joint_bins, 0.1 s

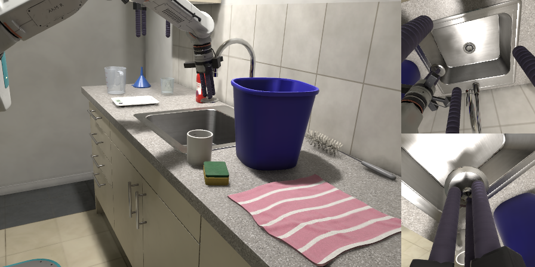R joints 126 13 29 68 124 64 -92, 790 -180 1076, 22 2 -98, 96 17 22, 19. L joints 150 -6 30 70 19 -97 60, 625 -5 1281, 0 0 -100, 0 100 0, 116. Torso joints 798. Camera 148 -1269 1342, 46 83 -32, 88 -48 4

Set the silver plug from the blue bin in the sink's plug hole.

120 124 129 125 129 119 131 21 128 128 128 128 128 128 128 255 128
